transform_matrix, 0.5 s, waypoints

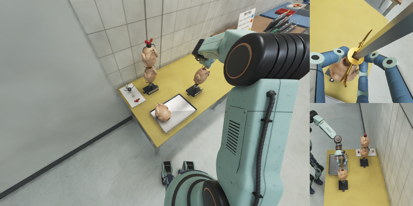R 681 -169 320, 52 -58 -63, -75 -66 -1, 19, tips 0 -34 146, 7 7 146, -4 8 144. Base. Head 0 56. Camera 46 210 754, 56 0 -83, 0 -100 0
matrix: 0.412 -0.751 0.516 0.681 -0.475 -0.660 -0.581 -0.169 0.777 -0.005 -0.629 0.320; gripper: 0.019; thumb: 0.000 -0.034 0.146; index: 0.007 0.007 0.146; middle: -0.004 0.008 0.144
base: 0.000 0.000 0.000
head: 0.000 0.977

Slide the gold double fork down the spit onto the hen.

matrix: 0.413 -0.750 0.517 0.680 -0.476 -0.662 -0.580 -0.168 0.777 -0.006 -0.630 0.269; gripper: 0.004; thumb: 0.000 -0.011 0.138; index: -0.004 -0.002 0.139; middle: 0.009 -0.007 0.132
base: -0.001 0.001 -0.001
